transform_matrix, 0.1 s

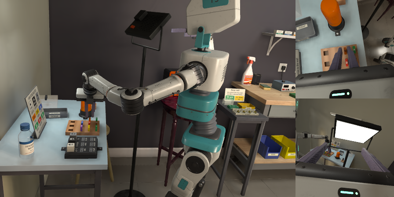R 294 -346 505, 58 81 -7, 81 -58 8, 128. L 546 284 66, 23 -35 -91, -84 -55 0, 19. Base. Camera -163 1311 597, 34 -89 -32, -92 -39 10
right matrix: -0.025 0.811 0.585 0.294 0.104 -0.580 0.808 -0.346 0.994 0.081 -0.070 0.505; gripper: 0.128
left matrix: 0.493 -0.838 0.234 0.546 -0.760 -0.546 -0.352 0.284 0.423 -0.005 -0.906 0.066; gripper: 0.019
base: 0.000 0.000 0.000

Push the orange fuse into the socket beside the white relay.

right matrix: -0.025 0.811 0.585 0.293 0.104 -0.580 0.808 -0.346 0.994 0.081 -0.070 0.505
left matrix: 0.493 -0.838 0.234 0.546 -0.760 -0.546 -0.352 0.284 0.423 -0.004 -0.906 0.059
